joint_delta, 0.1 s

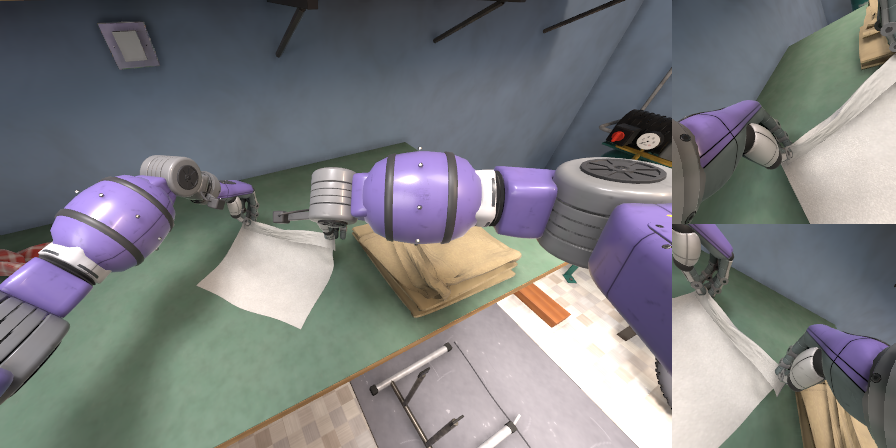R joints 109 24 -96 96 40 -76 85, 590 -31 88, 6 -3 -100, 100 -7 6, 0, tips 15 49 121, 21 54 126, 3 54 126, -13 48 122. L joints 85 29 -48 65 60 -57 -9, 686 165 65, 6 -3 -100, -86 50 -6, 0, tips 17 -44 123, 22 -58 126, 4 -58 125, -12 -53 121. Torso joints 410. Base. Head -5 42. Camera 177 -7 497, 74 -6 -67, -9 -100 0

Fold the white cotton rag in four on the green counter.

R490499496480488516494500t503515492i499485493m501491495r500500500 L499489501481502514489501t501481492i498517493m501506497r500500500 B500500500
